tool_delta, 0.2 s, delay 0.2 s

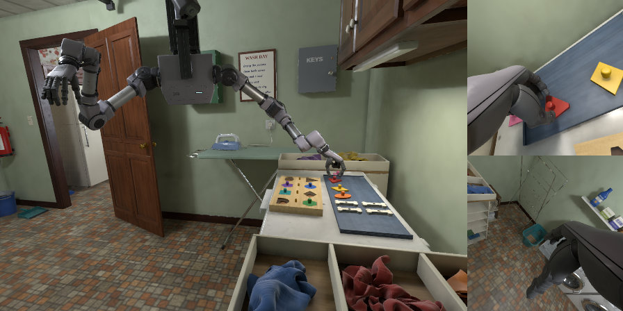R -592 -28 886, 0 100 0, 8 0 -100, 96, tips 15 -12 123, 26 105 124, 5 106 125, -16 106 122, -40 102 103. L 524 410 1221, 0 100 0, -98 0 18, 34, tips 15 -23 124, 23 -72 125, 5 -71 125, -11 -40 66, -27 -37 59. Base. Camera 460, -1 22 97, 100 5 0

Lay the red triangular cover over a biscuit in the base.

R500500500t500500500 L500500515500500500475t500487500i499513500m500511500r500500499l500499499 B500500500
